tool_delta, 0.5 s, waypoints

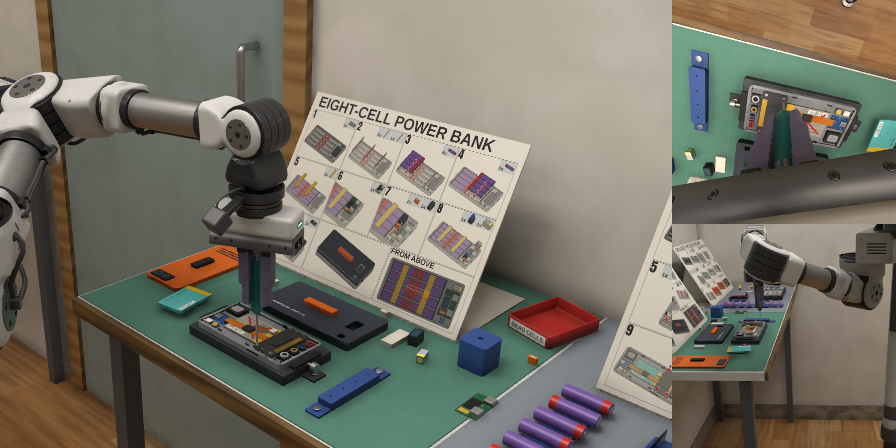R -86 510 993, 0 100 0, -96 0 27, 14. Base. Camera 1466, 1 38 92, 100 -3 0

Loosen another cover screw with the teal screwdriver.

R500500498500500636486 B500500500
